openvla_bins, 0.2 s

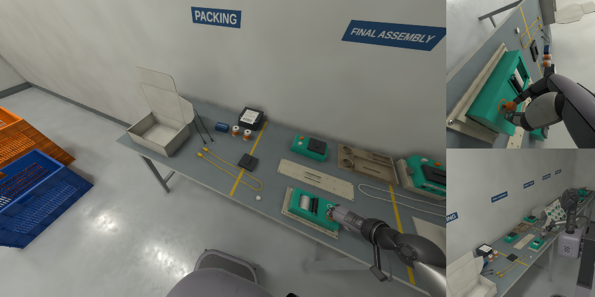R 380 234 511, 29 33 90, -73 -53 43, 6, tips 13 25 105, 13 52 106, 6 37 56, -8 35 50. Base. Camera 620, 0 -64 -77

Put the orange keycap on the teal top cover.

129 129 128 128 128 128 0 128 128 128 128 128 128 128 128 128 128 128 128 128 128 128
